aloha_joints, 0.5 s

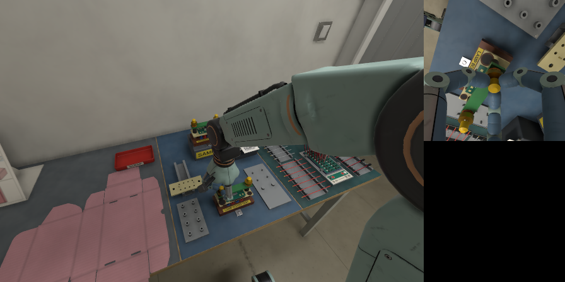R joints -7 -1 121 -2 48 7, 350 43 108, 1 0 -100, 100 1 1, 14, tips 0 -15 133, 13 8 133, -13 8 133. Torso joints 153. Base. Camera 61 181 611, 70 -26 -66, -34 -94 0
[-0.119, -0.017, 2.118, -0.027, 0.836, 0.123, 0.10, 0.000, -0.015, 0.133, 0.013, 0.008, 0.133, -0.013, 0.008, 0.133, 0.153, 0.000, 0.000, 0.000]

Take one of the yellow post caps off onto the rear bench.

[-0.119, -0.018, 2.118, -0.027, 0.836, 0.123, 0.00, 0.000, 0.000, 0.121, -0.007, -0.005, 0.115, 0.008, -0.005, 0.115, 0.153, 0.000, 0.000, 0.000]
